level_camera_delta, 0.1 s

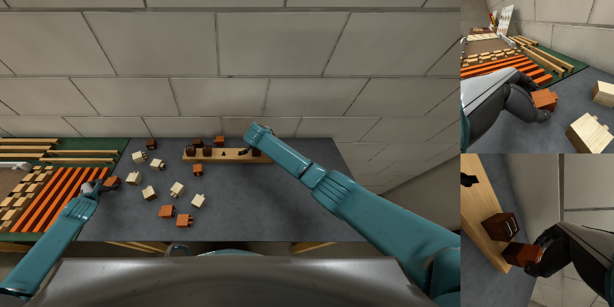R 198 536 468, 63 78 -1, 0 1 100, 42, tips 13 17 124, 21 74 125, 3 75 125. L -523 612 299, 16 77 62, 97 0 -24, 41, tips 15 -18 125, 21 -74 126, 4 -74 125. Base. Camera 640, 0 79 61, 100 0 0

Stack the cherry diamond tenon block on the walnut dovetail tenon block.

R492471490500498502509t501495500i500506500m500503500 L500500500500500500491t500495500i500506500m500505500 B500500500
